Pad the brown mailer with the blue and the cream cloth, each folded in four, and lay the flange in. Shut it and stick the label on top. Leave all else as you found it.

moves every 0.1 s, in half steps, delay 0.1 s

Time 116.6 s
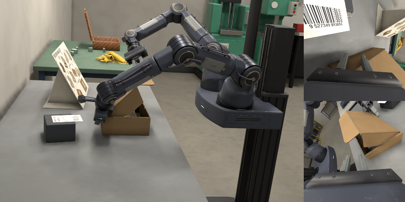C516 R490589706524565428411545510024e539519782 L452632629477570568501430572040e531547594

R477428451560474552500
R483434428559474550500
R487440412554476549500
R489446404550478544500
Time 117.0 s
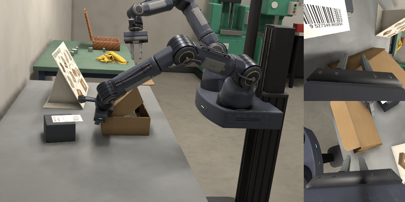C516 R486574692504594466400505503024e542504762 L452632629477570568501430572040e531547594

R494458400541482535500
R499470393530486527500
R505484387521490519500
R512492384515492512500
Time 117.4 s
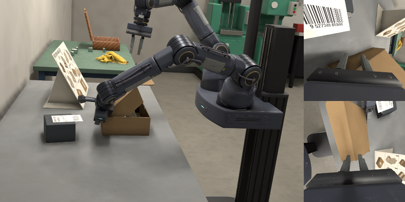C516 R485568669485598489402484491024e537502741 L452632629477570568501430572040e531547594

R512496388512494510500
R510496401509496509500
R507498422506496508500
R506498450504498507500
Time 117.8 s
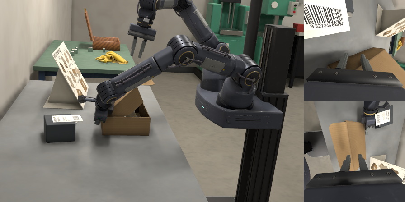C516 R487567647479598496403479486024e534507720 L452632628477569568501430572040e531547594

R503498476
R503498492
R503500501500498500500
hold
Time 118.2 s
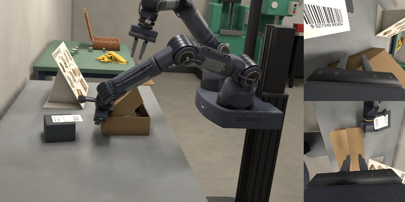C516 R487567644478597497404478485024e534507717 L452632628477569568501430572040e531547594

R504498503500500500540
R502502504500500500540
R500508504500500500540
R500516504498500501540
R499524503498500501540
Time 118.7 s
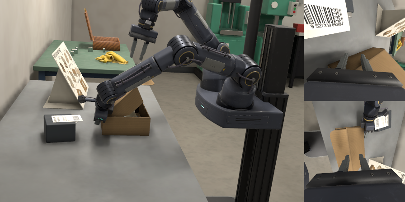C516 R487568644478598497404478485045e534508717 L452632628477569568501430572040e531547594

R500528504500498500540e484512504
R500530504500498500540
R499530503497500499533
R499530503
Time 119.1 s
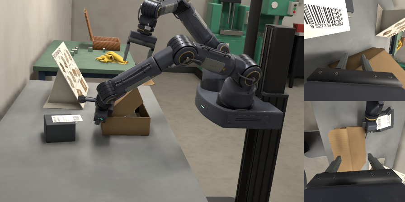C516 R486575644478597496404478484098e531509718 L452632628477569568501430572040e531547594

R500532504500500500500
R500532504
R501536502500498500500
R502540504
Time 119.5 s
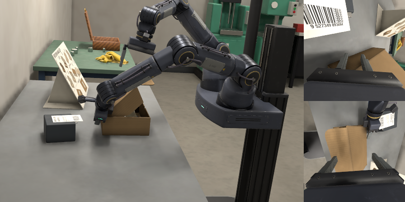C516 R486582644478597496404478484110e530511718 L452632628477569568501430572040e531547594

R506542504
R513542504
R515544503
R513546504
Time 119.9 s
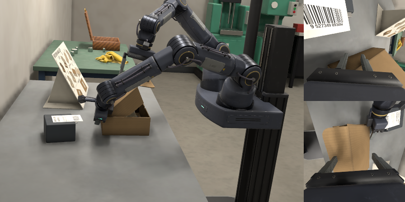C516 R488591645478598496404478484110e528513717 L452632628477569568501430572040e531547594

R508546503
R501548502
R494548501
R487546500
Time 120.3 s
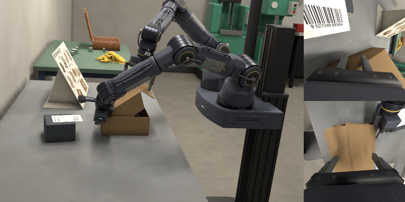C516 R489602645479598496404478484110e526516715 L452632628477569568501430572040e531547594

R479542499
R477538498
R481538498500500500500
R489536501501500497500
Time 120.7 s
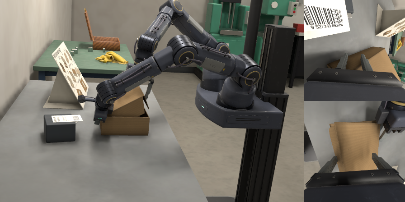C516 R485610644480598496404479483110e523521713 L452632628477570568501430572040e531547594

R496536502500502496500
R501534502500502496500
R504528503500500496500
R506520504501500497500
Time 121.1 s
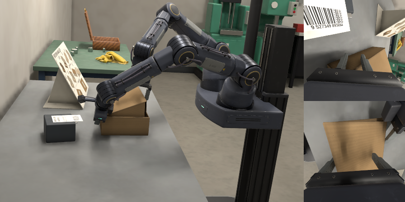C516 R485618644485599497403485484110e520525711 L452632628477570568501430572040e531547594

R513510504
R523506506e501498506
R528502506498500501500
R523500506
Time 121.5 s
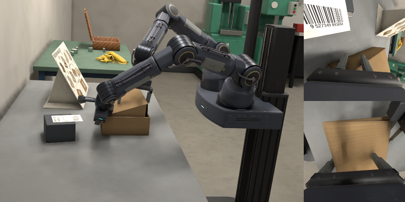C516 R488620645484599497403484483110e521524712 L452632628477570568501430572040e531547594

R516500505500500500500
hold
hold
hold
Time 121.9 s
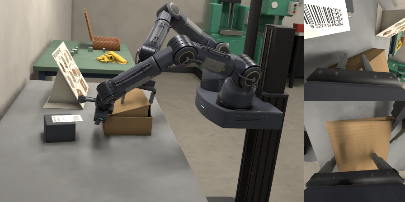C516 R490620645483599497403483483110e521523712 L452632628477569568501430572040e531547594

R505502502500500496500 L503484489
R505504502501502493500 L504470473498502501500
R507508501503502489500 L509456455489506510500
R508512503503500485500 L513446442480512519500
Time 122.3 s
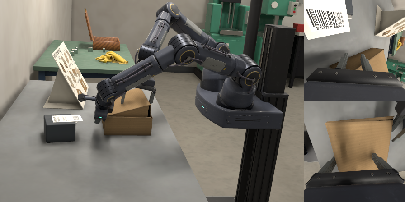C516 R490620645485599497402485484110e521524712 L452628624477570567503431572040e533544592

R508514503503500483500 L519442436465522532500
R507516501501500484500 L520446438452530542500
R505512502503500487500 L520448443447534550500
R505512502501500488500 L519450445443536551500
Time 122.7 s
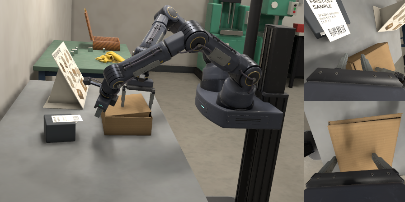C516 R491623645495600499401495484110e518529711 L456616611467580551531459585040e544527590

R505510502502500490500 L517454451448532547500
R504508503 L516460461455526539500
R504500503 L510472472469518527500
R502490504500500496500 L504484487485510514500
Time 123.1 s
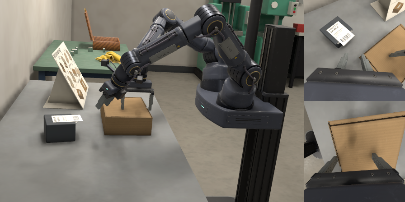C516 R491624645499600500401499484110e517531711 L459607601450581530556504583040e555516589

R497472513 L503494496494504505500
R489454526 L503496501496502502500
R477448552 L501498506496504505500
R465446576 L496500509488508511500
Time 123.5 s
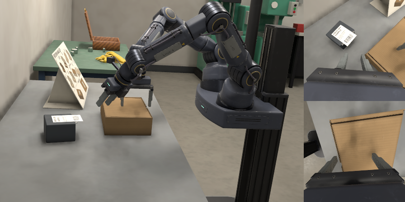C516 R490618649501600500401501484110e518527717 L459606599447580527559512580040e556516588

R455450593 L487504518474516524500
R449450602 L478506527460524536500
R449452607 L473510532451530545500
R450452604e508486572 L472508537445534551500
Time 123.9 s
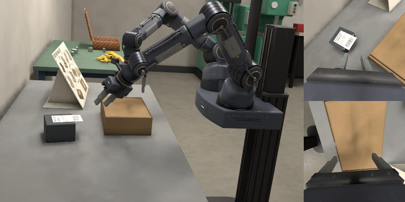C516 R479607669501600500401501484110e519521733 L456608603435574518564540565040e556517588

R450454600e509492565 L473508539445534551500
R456458590 L474502538449532549500
R470470565 L481502528463524537500
R482482539 L489500519476514523500
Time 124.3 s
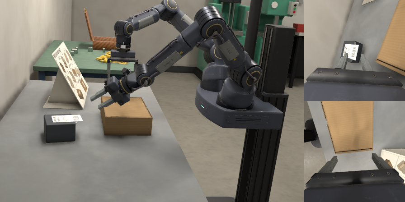C516 R469598689501600500401501484110e521519744 L450610611416553512554580526040e551523587

R493492517 L496500509487506514500
R499496507 L499498503496502505500
L502498499
hold
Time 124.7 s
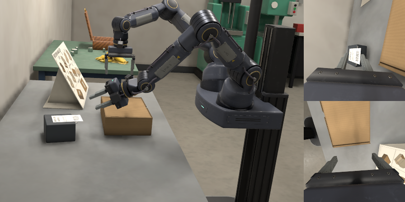C516 R467597692501600500401501484110e522519745 L448610613413547512549586517040e549524587

R503500501500500500460 L500500500
R503500501500500500460 L492512497
R503498501500500500460 L482528491e483540484
L468546485e475560477
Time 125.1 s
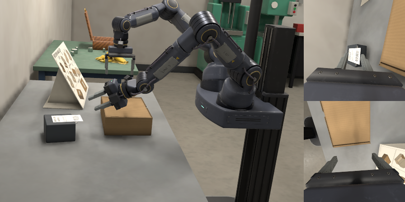C516 R467597692501600500401501484107e522519745 L446613612413547512549586517040e547527586

R502498499500500500460 L459552481e469568482
R500500500500500500460 L456540484e472560490
R501500502500500500460 L461524484e479546495
R504498503498500501460 L472510490500502500500e487530497
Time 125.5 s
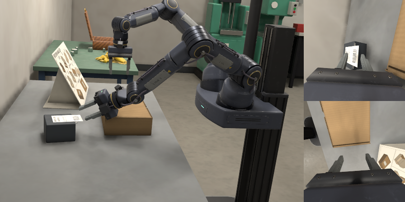C516 R467597692501600500401501484070e521519745 L437622608413547512549586517040e542539583

R504498503498500501460 L483502493
R503498501501500502461 L492498497
hold
hold
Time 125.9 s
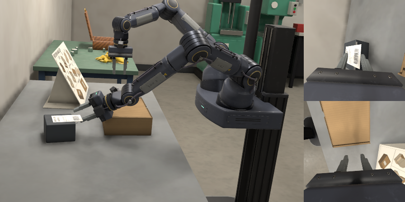C516 R467597692501600500401501484030e522518745 L434623607413547512549585517040e541542583

hold
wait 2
L503496501501500502460
hold
hold
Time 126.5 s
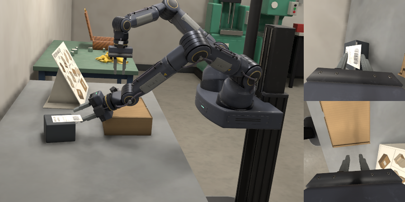C516 R467597692501600501401501484028e522518745 L435622607413547513548586517040e542542582

hold
hold
hold
hold
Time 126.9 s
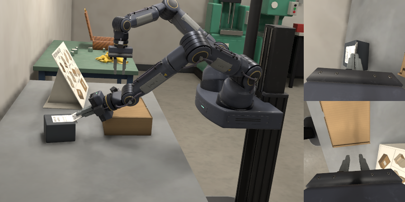C516 R467597692501600501401501484028e522518745 L434622607412547513548586517000e542542582

hold
L504498503
L504494503
L506484504
L509472504
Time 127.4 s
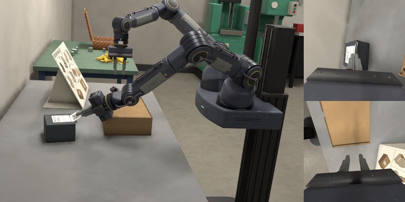C516 R467597692501600501401501484028e522518745 L434622607412547512548586518000e542541583

L514456506
L521442510
L532434515
L544430525
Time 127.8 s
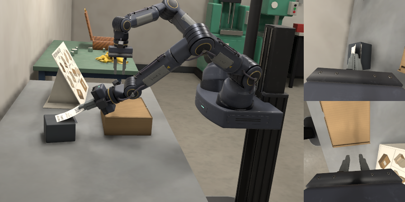C516 R467597692501600501401501484028e522518745 L438612608412547513548586517000e546530585

L556436539499504503500
L567450551498506505500
L573466564499510507500
L579480576497512508500e524470508
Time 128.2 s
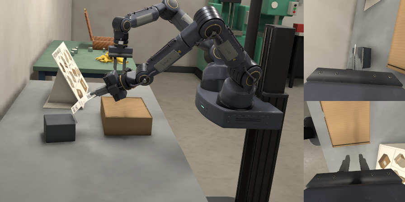C516 R467597692501600501401501484028e522518745 L450600617412545515547587515000e554517589

L582490582497512508500
L581496584497512508500
L577502584499510507500
L572510584500508504500
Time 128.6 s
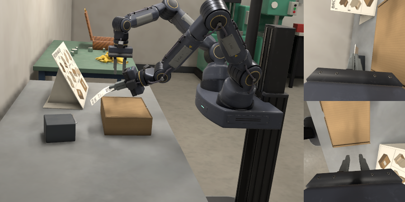C516 R467597692501600501401501484028e522518745 L467599635411540522543590510000e556512593

L568516580499506503500
L559520571
L543518554
L530512541
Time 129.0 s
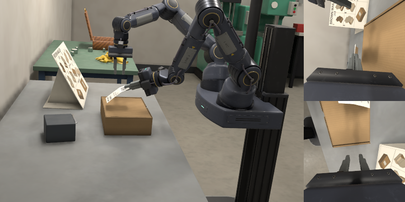C516 R467597692501600501401501484028e522518745 L481602650411538524541591508000e549513600

L518506522e483512506
L509502509
hold
hold
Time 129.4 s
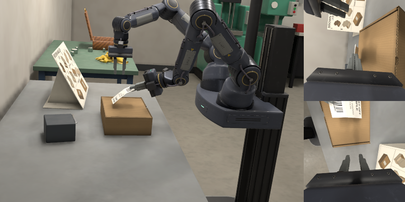C516 R467597692501600500401501484028e522518745 L484604655411538524541591508000e547514601

hold
hold
R503502483 L500500500
R501506463500498500500 L500504500
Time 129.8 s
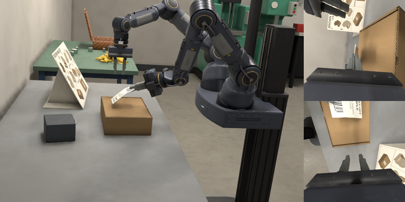C516 R467597691501600500401501484028e521519744 L483604655411538524541591508000e547514601

R502512434 L500508500
R503518409498498501500 L499512498
R504520397498498501500 L499516498
R504522399500496500500 L500518500
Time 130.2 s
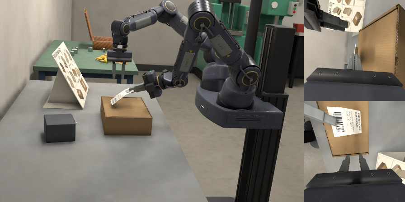C516 R468601673501600500402501483028e517524731 L483606654411538524541591508000e545517601

R505526414 L504522503
R507530431 L508526503
R509536451 L513532503
R510538466 L515534503
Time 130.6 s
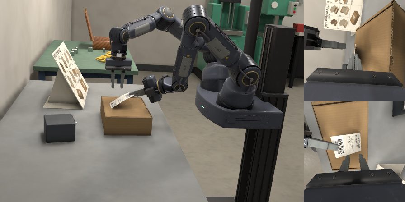C516 R469607658501600500402501481028e515531718 L484612654411538524541591508000e540522601

R510544475e489532483 L518536504
R508546480 L518532504
R506548486 L513526504
R506542490 L511518503
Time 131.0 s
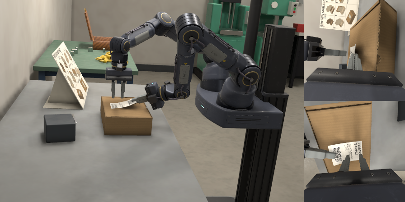C516 R470617653501600500402501481028e513537714 L487619655411538525541591508000e535530601

R504536495
R503528501 L505502502
R504520503
R503512501
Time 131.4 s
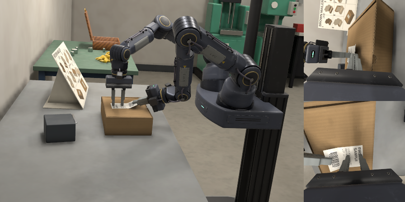C516 R471624652501600500402501481028e512539713 L488621655411538524541591508000e534531601

hold
hold
L501496502498502501500
hold
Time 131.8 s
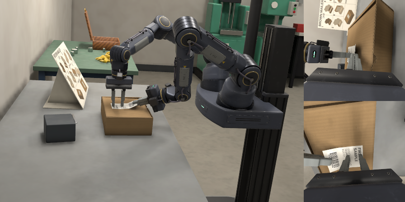C516 R471624652501600500402501482028e512540713 L488621655411539525541591508000e534531601

hold
L501498502500500500510
hold
hold
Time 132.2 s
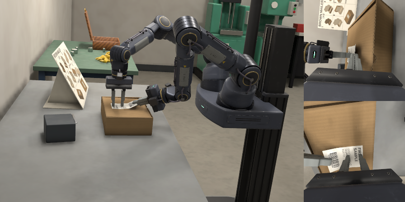C516 R470624652501600500402501482028e512540713 L488621655411539525542591508000e534531601

hold
hold
hold
L504498503
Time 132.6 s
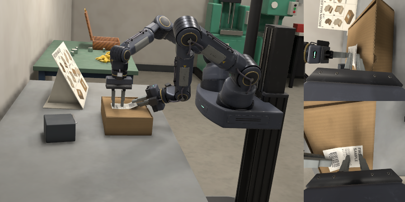C516 R470624652500600500402500482028e512540713 L488621655411539525541591508010e534531601

L510498502
L517496503e501506493
L528496506e498506496
L537494506
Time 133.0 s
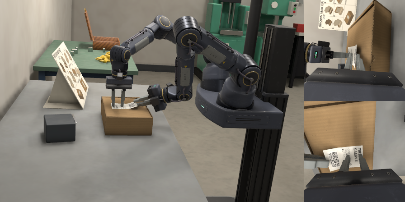C516 R470624652500600500402500482028e512540713 L491620656411539525542591508010e534532601

L538490496499500498500
R504502503 L537484481500500496500
R504494503500500500500 L534472453503500492500
R507486505 L531462428503500489500
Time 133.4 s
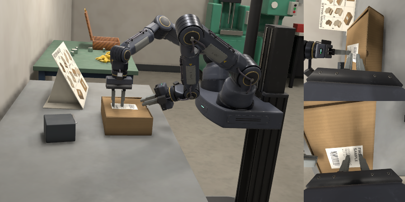C516 R471624652500600500402500482028e512539713 L498617651413541525545589508010e540526597

R519478506 L524456411503500487500
R530478507 L519454405502500486500
R540484509498500501500 L510456401503500485500
R546494510 L499462402502500486500e629448479
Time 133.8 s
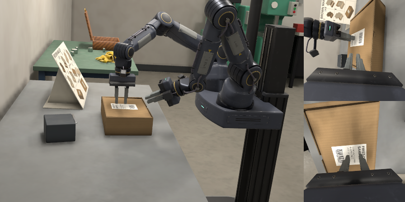C516 R476620653500600500402500481028e514534716 L502607631417549526553584511010e568507589

R539504511 L493466398502500486500e609466485
R530510507 L492468401503502487500e588482488
R519514506 L491470408501500488500e570490491
R511516503 L492474419501500488500e541492501
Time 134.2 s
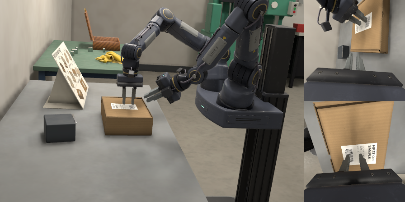C516 R483622654500600500402500481028e515531719 L501601610422557527561578511010e589502587

R504516503 L493476429502500490500e518488513
R503514501 L497482445501500493500
R503508501 L498486465502500495500
L501492484
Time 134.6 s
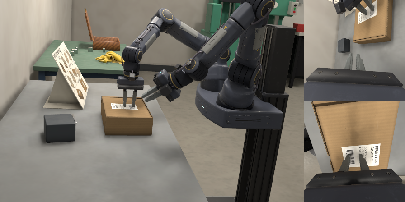C516 R483624654499600499402499482028e515531718 L499597597425561528565575512010e592500589

hold
hold
hold
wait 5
R504500503500498500532 L501498502500500500540
